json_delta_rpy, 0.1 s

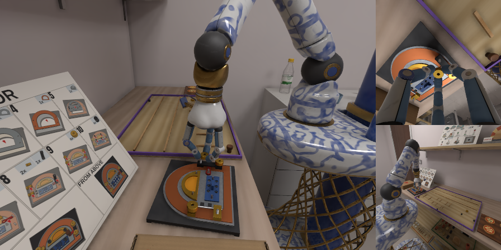R 432 240 66, 2 -1 -100, -98 -21 -2, 17, tips 0 -16 146, 14 8 146, -15 8 146. Base. Camera 451 669 348, 5 -90 -42, -100 -6 1

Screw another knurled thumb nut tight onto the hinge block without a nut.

{"arm": {"position": {"x": -3.0, "y": 27.8, "z": -0.3}, "rotation": {"roll": -0.4, "pitch": 0.1, "yaw": 7.1}, "grip": 0.01}}
